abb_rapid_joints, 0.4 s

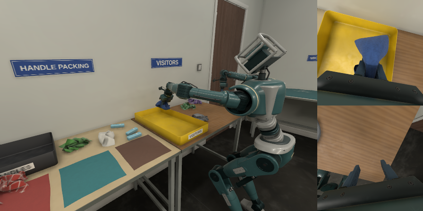R joints 98 59 -81 110 -81 103 21, 420 -269 952, 1 0 -100, 51 -86 0, 61. L joints 107 48 -110 82 -94 60 36, 629 305 911, 49 -2 -87, -1 -100 2, 21. Torso joints 283. Base. Camera -289 1059 1287, 76 -58 -30, -61 -79 -2
T_ROB_R: MoveAbsJ [98.5,59.4,-81.4,109.6,-80.5,103.0,21.3], vmax, fine, tool0;
T_ROB_R: g_MoveTo 60.5;
T_ROB_L: MoveAbsJ [106.9,48.4,-109.7,82.3,-94.0,59.9,36.2], vmax, fine, tool0;
T_ROB_L: g_MoveTo 21.3;
Set_torso [283.2];
Set_base [0.0,0.0,0.0];

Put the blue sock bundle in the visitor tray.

T_ROB_L: MoveAbsJ [102.9,47.0,-109.3,69.0,-88.9,55.8,23.4], vmax, fine, tool0;
T_ROB_L: g_MoveTo 20.8;
